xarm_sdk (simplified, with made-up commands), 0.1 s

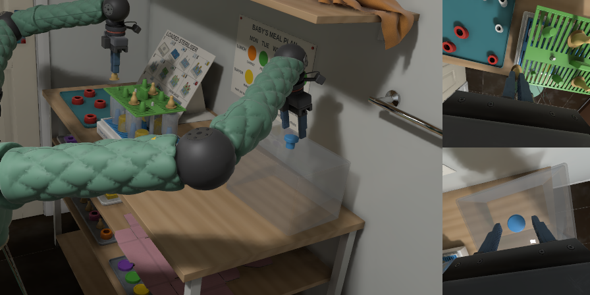R 930 -104 243, 25 6 -97, 24 -97 0, 64. L 511 457 239, 0 1 -100, 22 -98 -1, 7. Camera 257 -1306 798, 33 85 -42, 94 -31 10
right.set_servo_cartesian([929.8, -104.0, 243.1, 179.8, -15.0, 13.9])
right.set_gripper_position(491)
left.set_servo_cartesian([510.5, 457.1, 238.6, -179.3, 0.1, 12.7])
left.set_gripper_position(56)

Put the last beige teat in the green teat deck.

right.set_servo_cartesian([930.0, -103.7, 243.4, 179.8, -15.0, 13.9])
left.set_servo_cartesian([515.3, 417.4, 242.9, -179.7, 0.1, 12.7])
left.set_gripper_position(51)
